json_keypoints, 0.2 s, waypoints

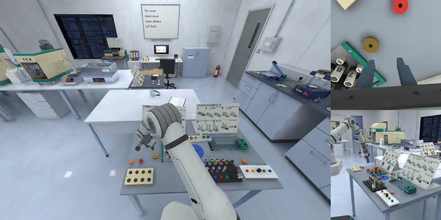R 464 433 106, 18 -5 -98, 20 98 -1, 40. Base. Camera 7 175 857, 77 22 -60, 28 -96 0
{"arm": {"points": [443.4, 438.6, 223.8, 458.6, 403.9, 106.1, 470.3, 462.4, 105.5]}, "base": [0.0, 0.0, 0.000]}

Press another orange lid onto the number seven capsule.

{"arm": {"points": [417.4, 474.9, 206.8, 428.1, 443.4, 87.7, 435.1, 502.6, 87.6]}, "base": [-0.1, 0.0, 0.000]}
